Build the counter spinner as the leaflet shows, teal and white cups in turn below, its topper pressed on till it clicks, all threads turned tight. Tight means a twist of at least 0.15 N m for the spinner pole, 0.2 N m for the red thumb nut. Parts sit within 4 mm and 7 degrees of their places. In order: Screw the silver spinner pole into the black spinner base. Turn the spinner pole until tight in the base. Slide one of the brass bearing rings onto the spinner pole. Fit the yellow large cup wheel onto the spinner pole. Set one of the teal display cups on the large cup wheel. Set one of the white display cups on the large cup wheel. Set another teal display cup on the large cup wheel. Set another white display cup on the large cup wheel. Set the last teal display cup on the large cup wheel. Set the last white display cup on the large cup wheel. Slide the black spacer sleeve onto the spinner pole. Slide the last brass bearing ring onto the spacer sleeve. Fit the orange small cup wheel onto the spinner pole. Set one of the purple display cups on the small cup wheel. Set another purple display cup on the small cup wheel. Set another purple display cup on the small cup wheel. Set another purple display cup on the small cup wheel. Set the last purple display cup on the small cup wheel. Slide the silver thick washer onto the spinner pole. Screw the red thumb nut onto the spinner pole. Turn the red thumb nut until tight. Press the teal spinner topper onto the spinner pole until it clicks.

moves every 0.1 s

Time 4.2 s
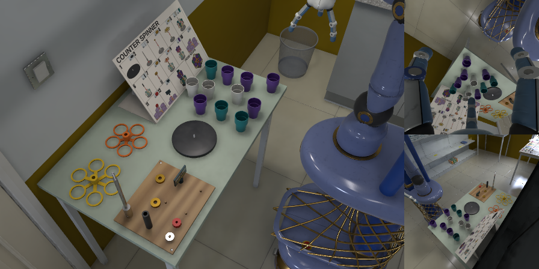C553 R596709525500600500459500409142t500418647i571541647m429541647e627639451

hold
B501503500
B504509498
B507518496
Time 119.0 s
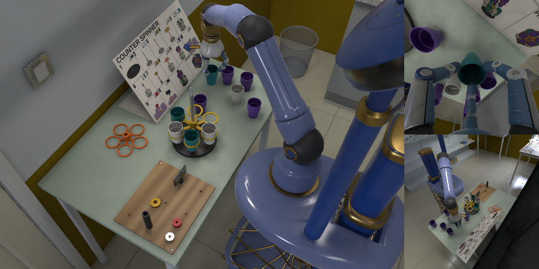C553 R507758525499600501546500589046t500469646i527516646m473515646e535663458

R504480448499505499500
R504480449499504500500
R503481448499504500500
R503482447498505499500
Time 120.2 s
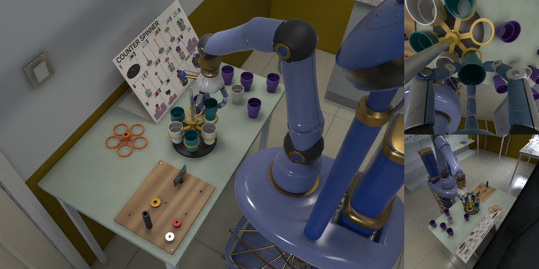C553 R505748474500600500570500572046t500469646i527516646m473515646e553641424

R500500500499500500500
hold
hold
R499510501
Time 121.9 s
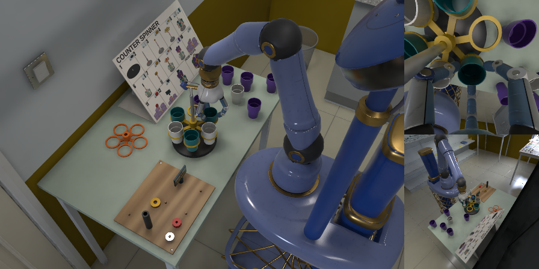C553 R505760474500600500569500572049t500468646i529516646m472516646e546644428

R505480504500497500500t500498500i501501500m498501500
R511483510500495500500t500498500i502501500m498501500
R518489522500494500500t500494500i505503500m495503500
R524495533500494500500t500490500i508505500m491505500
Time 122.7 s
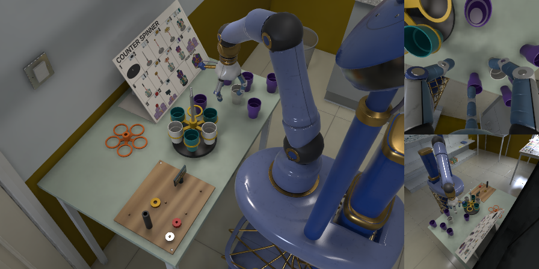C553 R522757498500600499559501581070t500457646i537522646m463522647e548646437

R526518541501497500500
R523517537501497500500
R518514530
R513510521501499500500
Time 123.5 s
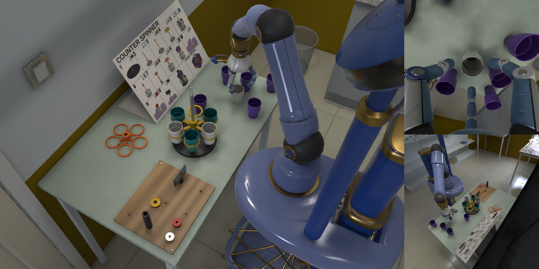C553 R532765514500600500556501583070t500457646i537522646m463522646e546652451

R500508500t500504500i496498500m504498500
R500515501
R500519501t500504500i496498500m504498500
R500516500t500504500i496498500m504497500
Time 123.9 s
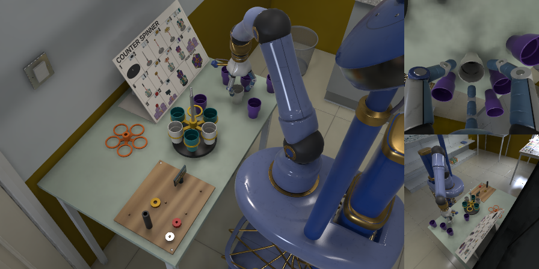C553 R532771514500600499556501583062t500461646i534520646m466520647e544654453

R500510499t500504500i496498500m504497500
Rt500504500i496497500m504497500
Rt500504500i496497500m504498500
Rt500504500i496497500m504498500
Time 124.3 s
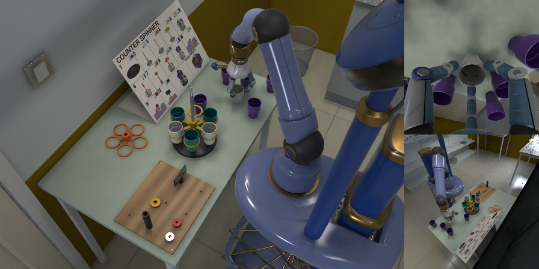C553 R532772514500600500556500583052t500466646i529517646m471517647e544655454

Rt500504500i496498500m504498500
Rt500504500i496498500m504498500
Rt500501500i498499499m503499499
Rt500504499i494496498m507496498
R500499500t500507498i489494496m511494496
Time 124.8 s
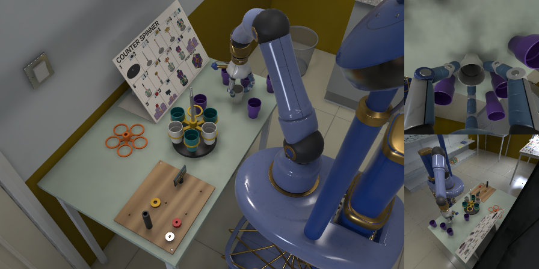C553 R532772514500600500556500583048t500468647i528516646m472516647e544655454

R499491499500499500500t500508497m511493496
R495482497m510494496
R485476490500499500500
R475475484500498500500
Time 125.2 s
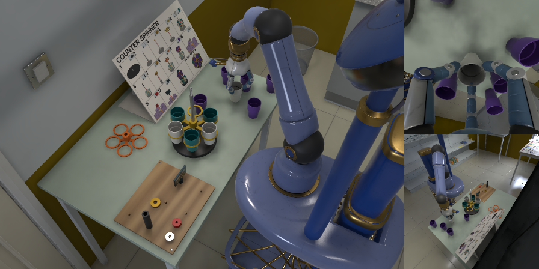C553 R529766512500600500555500583047t500468646i527515646m473515646e544653450

R468473479500497500500
R465471477
R463471476500498500500
R462472475
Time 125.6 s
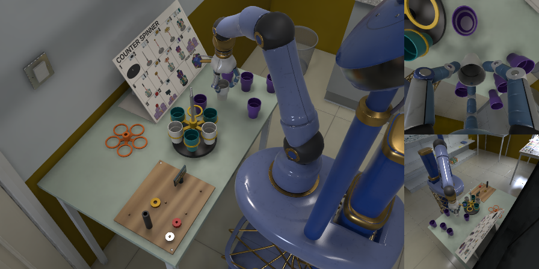C553 R515754503500600501552500585047t500468646i527515646m473515646e544648440

R462475473499498500500
R461480472
R462490470499497500500
R466500470499496500500
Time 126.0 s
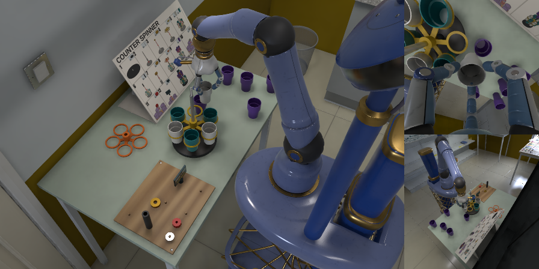C553 R499746491500600500550500587047t500468646i527515646m473515646e542646433

R476505475500495500500
R484505482500496500500
R492503490
R497501497499499501500
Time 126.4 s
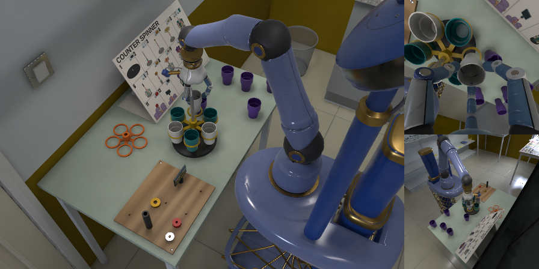C553 R491748483501600500545500589047t500468646i527515646m473515646e540647431

hold
hold
R500510501
R500521502
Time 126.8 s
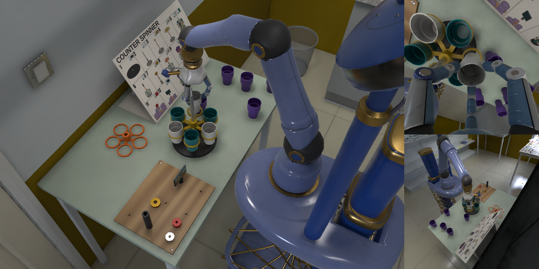C553 R491750483500600499545501590047t500468646i527515646m473515646e540647432

R500527502
R500527500
R500522500
R500516500
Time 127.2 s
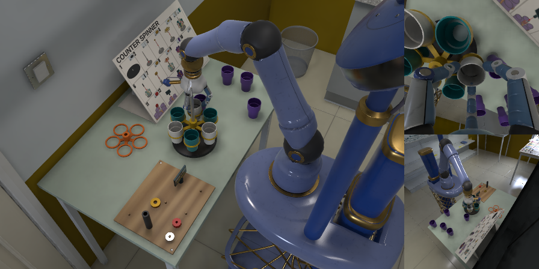C553 R491760484500600499545501590047t500468646i527515646m473515646e535650435

R500508500
hold
hold
Rt500504499i494497498m505496498
R500498500t500500501i499500500m500499500
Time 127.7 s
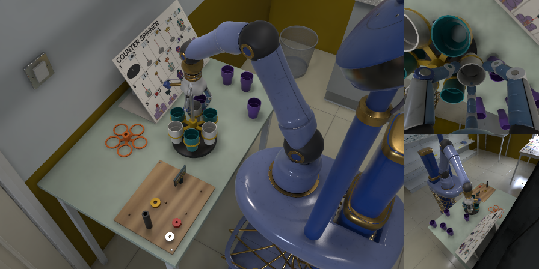C553 R491762484500600499545501590047t500469646i527515646m473516646e534651436

R500489500t500499500i501500500m499500500
R499481500t500498500i502501500m499501500
R490479498501496500500t500498499i502501500m499501500
R479482495500492500500t500497500i502501500m498502500
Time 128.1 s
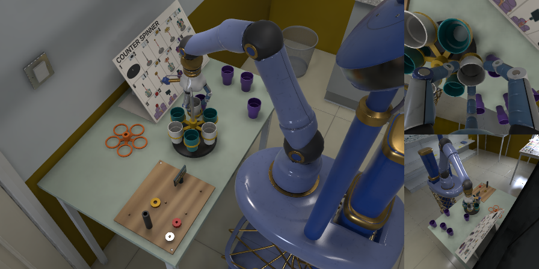C553 R490756484499600500543500590051t500466646i529516646m471517646e536649434

R465487486500488499500t500495500i505503500m495503500
R458493476500485500500i505503500m495503500
R458497464500487500500t500496500m496502500
R464500456500490500500
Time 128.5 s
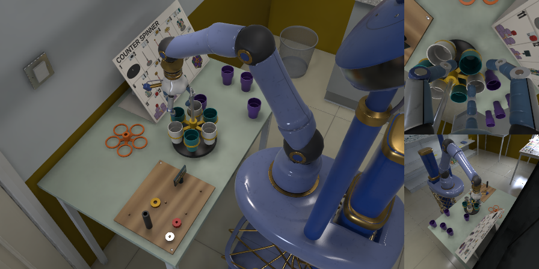C553 R474753474500600500525500597062t500461646i534519646m467519646e531651431

R471501449500494500500t500499501
R477502446500497501500
R483502444499500501500
R487503443499502500500
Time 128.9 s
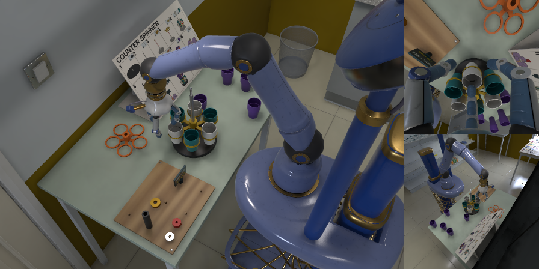C553 R463753452500600500520500598063t500460647i535519646m466520646e528651424

R489503443500504500500
R491504442500505500500
R493504442499505501500
R493504442499505500500
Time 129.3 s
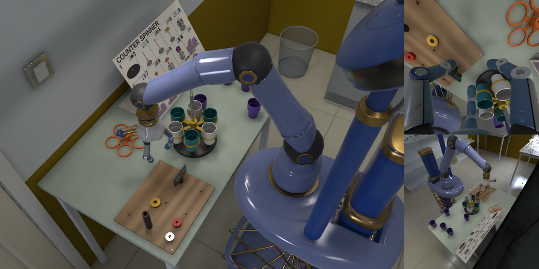C553 R459755428500600500526500596063t500460647i535519646m466520646e528650415

R494504442499506500500
R494504442500506500500
R495504442500506500500
R495504442499506500500
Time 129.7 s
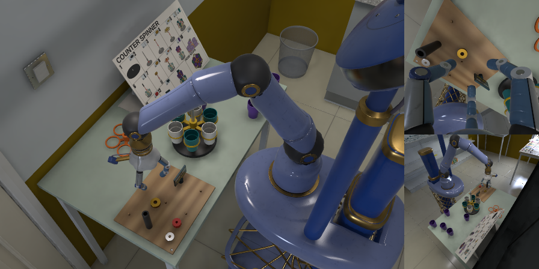C553 R457757404500600501535499594063t500460647i535519646m466520646e526651406

R495504443499507500500
R496504447499507501500e494507483
R497503458499505501500
R498501471499503500500
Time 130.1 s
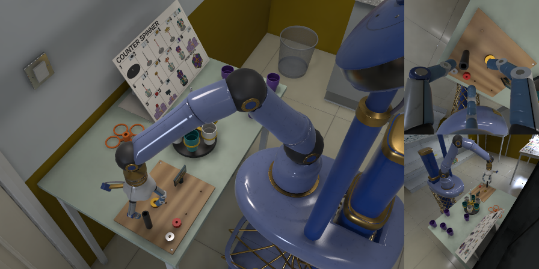C553 R455759383500600500543500590063t500460647i535519646m466520646e523654398

R499500485500502500500
R500500495
hold
hold
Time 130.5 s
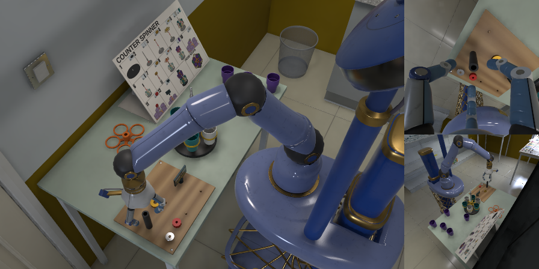C553 R454759379500600500545500589063t500460647i535519646m466520646e523655396

R500508502t500503500i498499500m502499500
R501515504t500506500i496498500m504498500
R501519504
R501517502t500506500i496498500m504498500
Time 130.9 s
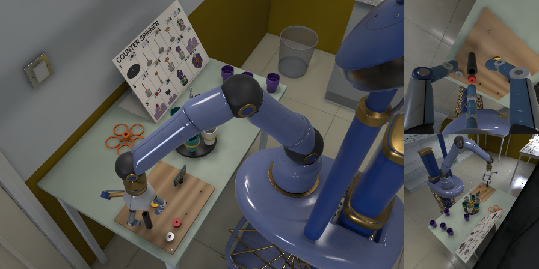C553 R455764380500600500545500589056t500465647i532518646m469518646e521656396

R500511501t500506500i496498500m504498500
Rt500506500i496498500m504498500
R500500500t500506500i496498500m504498500
Rt500506500i496498500m504497500
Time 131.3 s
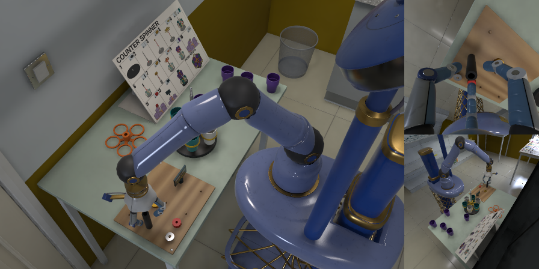C553 R455767380500600500545500589045t500472647i527516646m473516646e520657396

Rt500506500i496498500m504497500
Rt500506500i496498500m504497500
Rt500506500i496498500m504498500
Rt500506500i496498500m504498500
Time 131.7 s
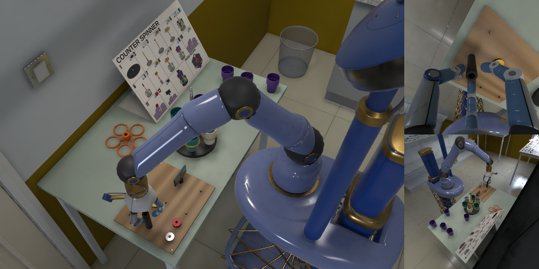C553 R455767380500600500545500589033t500480647i523513646m478513646e520657396

Rt500506500i496498500m504498500
Rt500506500i496498500m504498500
Rt500506500i496497500m504498500
Rt500506500i496497500m504498500
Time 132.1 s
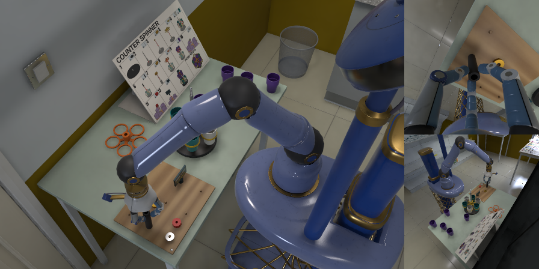C553 R455767380500600500545500589021t500487647i519511647m482511646e520657396

Rt500506500i496497500m504498500
Rt500501499i499500500m502499500
Rt500503498i497498498m503498498
Rt500501499i499499499m501499499
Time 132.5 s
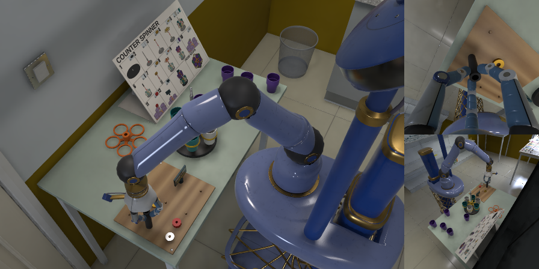C553 R455767380500600500545500589018t500489647i518510647m483510647e520657396

Rt500500501i501500500m499500500
Rt500498500i501501500m498501500
Rt500498500i502501500m498501500
Rt500497500i502501500m497502500
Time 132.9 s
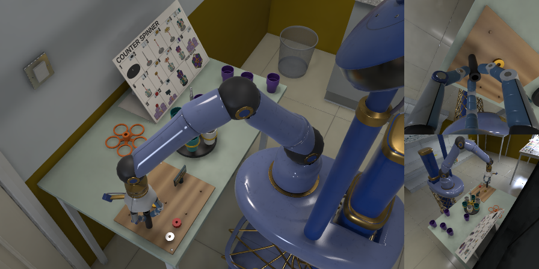C553 R455767380500600500545500589021t500488647i519511647m482511647e520657396

Rt500493500i504502500m496502500
Rt500487500i507504500m493504500
Rt500489499i505503500m495503500
Ri502501500m498501500
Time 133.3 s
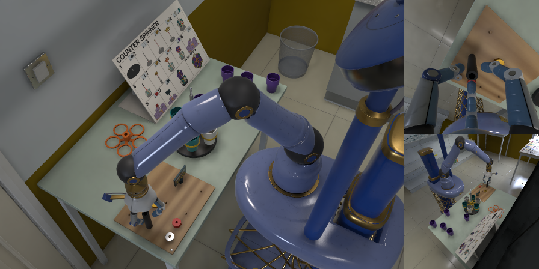C553 R455767380500600500545500589038t500476647i525514647m476514647e520657396

Ri498499500m502499500
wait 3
Rt500501500i498499500m501499500
Rt500505500i495497500m504497500
Rm504497500
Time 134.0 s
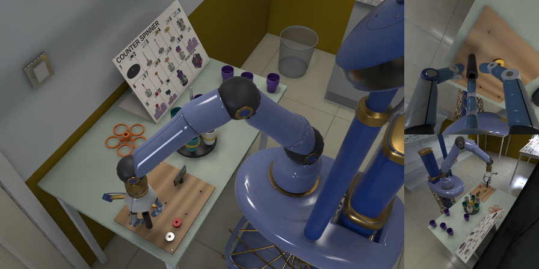C553 R455767380500600500545500589030t500477647i520511647m480511647e520657396

Rt500505500i495497500m505497500
Rt500505500i495497500m505498500
Rt500505500i495497500m505498500
Rt500505500i495497500m505497500
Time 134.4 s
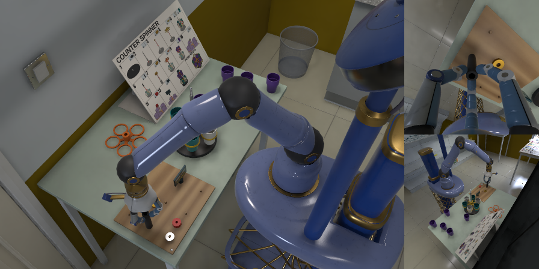C553 R455767380500600500545500589019t500483647i515509647m485509647e520657396

Rt500505500i499499500m501499500
Rt500504498i494496497m506496497
R501500501t500508496i487493493m512493493
Rt500512493i482489489m518490489
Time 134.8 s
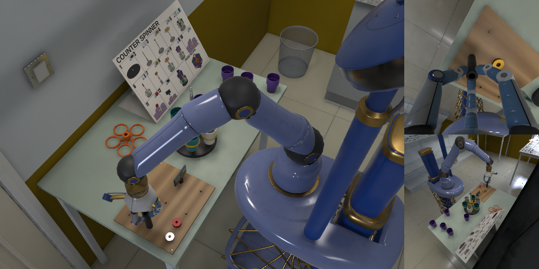C553 R455767380500600500545500589016t500484647i514508647m486508647e520657396

Ri483490489m517491490
hold
Rm516492491
Ri483491490
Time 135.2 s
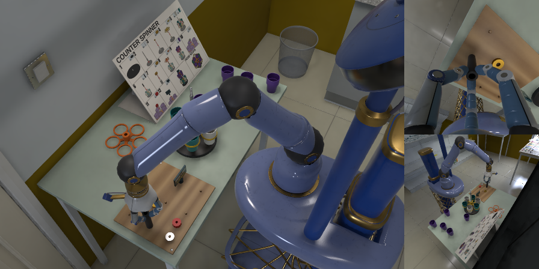C553 R455767380500600500545500589015t500485646i514508646m486508646e520657396

R500499500
R500491501
R501481503
R506472514
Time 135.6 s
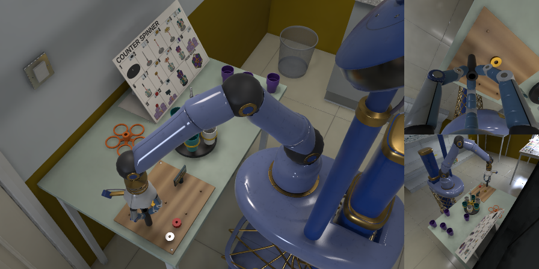C553 R455761381500600500545500590015t500485646i514508646m486507646e522656396

R511468527
R515465538
R517463542
R518463543
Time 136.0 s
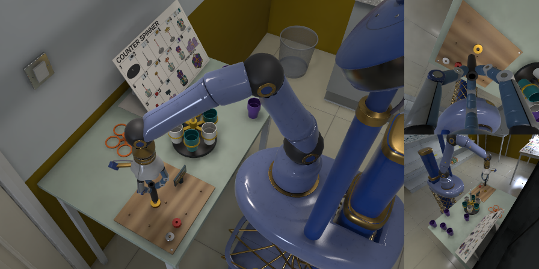C553 R461747396499600500545501589015t500485646i514508646m486507646e532648403

R517463544i484490490m517493491
R517463544
R518462544
R518462544
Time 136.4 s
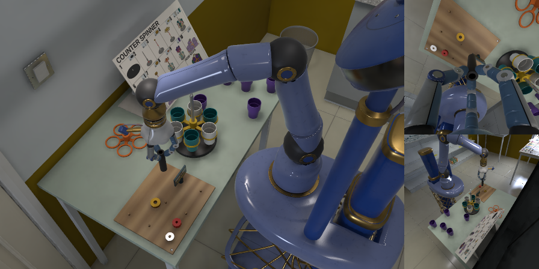C553 R469731414499600499545501590015t500485646i514508647m486508646e545642410

R517463543
R517463544
R518464545
R518465545
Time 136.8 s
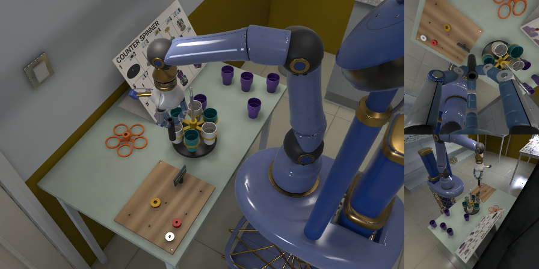C553 R476716433499600499545501590015t500485646i514508647m486508646e554640413

R518465546
R518466547
R519468547
R519471547m516494491
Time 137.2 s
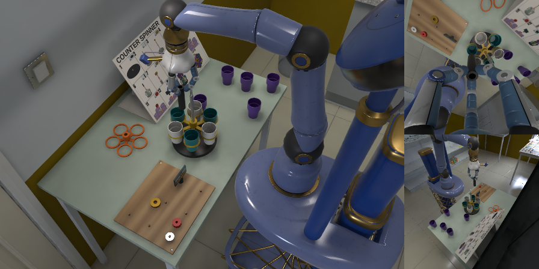C553 R484702452499600499545501590015t500485646i514508647m487508646e557640416

R518474545
R515479538
R511484528
R506491516
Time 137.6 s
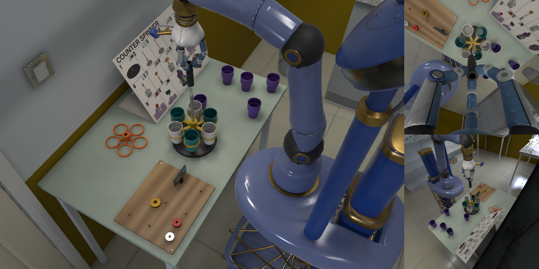C553 R490694466499600499545501589015t500485646i515508647m487508646e556640418

hold
hold
hold
R500509499502500501500
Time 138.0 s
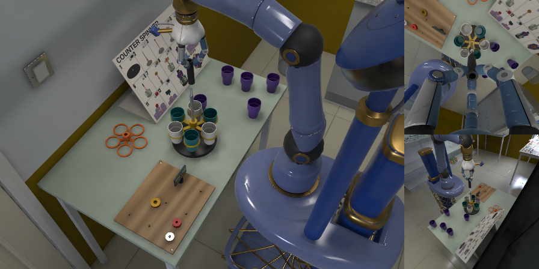C553 R490694467500600500545500589015t500485646i515508647m487508646e555640419

R500519498502500503500
R501524498
R500524500
R500523500
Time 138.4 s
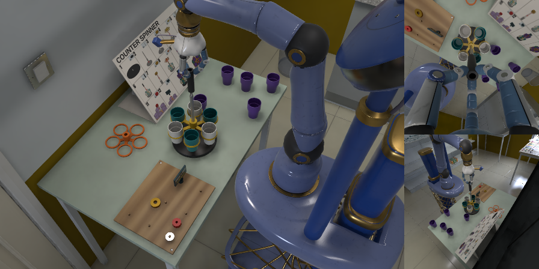C553 R490704466497600501545500589015t500485646i515508647m487508646e558640418

R500521500
R501514500i482491490m515494492
R500508500
hold
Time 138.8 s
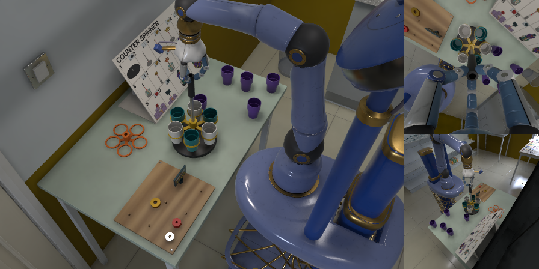C553 R490709466497600501545500590015t500485646i514508647m487508646e558640418

R499504500
hold
hold
R500509500
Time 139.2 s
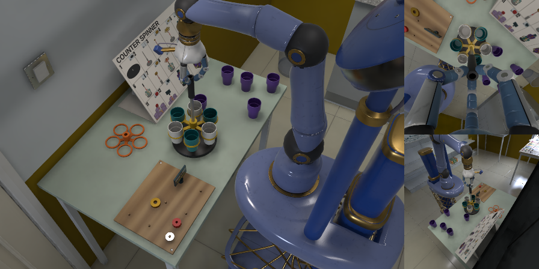C553 R490710466497600501545500589015t500485646i514508647m487508646e557640418

R500519500
R500527500
R500529500
R500530500
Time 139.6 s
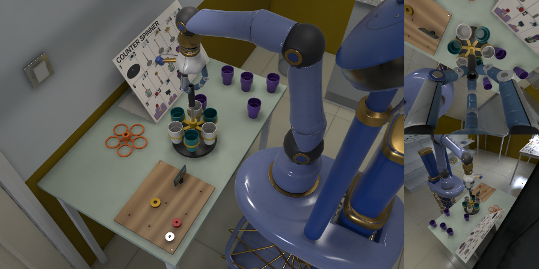C553 R490721466497600501545500589015t500485646i514508647m487508646e556640418

R500531500
R501531500
R501530500
R500527500
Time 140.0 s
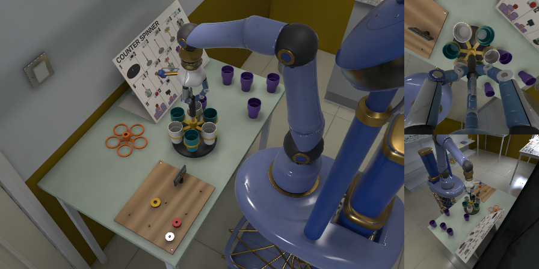C553 R490734466497600501545500589015t500485646i515508647m487508646e552641419

R500524500
R500518500t501510495i481491489
R500512500
R500506500
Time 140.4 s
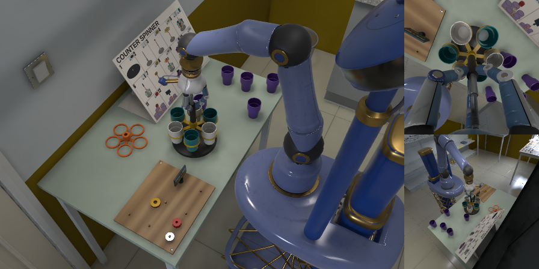C553 R490741466497600501545500589015t500485646i514508646m487508646e549642420

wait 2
R500501500t501508497i486493493m511495495
Rt500503499i495498498m504498499
Rt500499500i501500500m499500500
Rt500499500i501501500m499501500
R500501500t500498500i501501500m499501500
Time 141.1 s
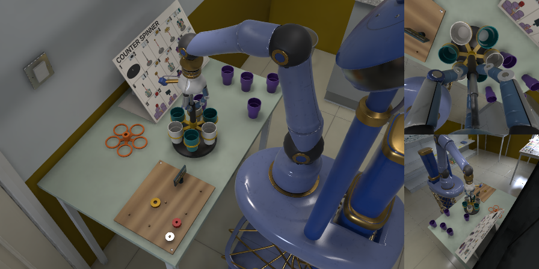C553 R490741466497600501545500589019t500484646i516509647m485509646e549642420

R500498500t500498500i501501500m498501500
R501490500t500494500i505503500m495503500
R501480500t500488500i509505499m490506500
R500470500t500486500i511506499m488507500
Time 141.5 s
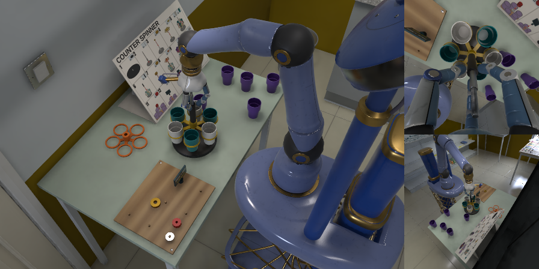C553 R490737466497600501545500590030t500478646i520512647m481512646e551641420

R500463500m491505500
R500461500i505503500
R500463500
R498475497500499500500m499500500
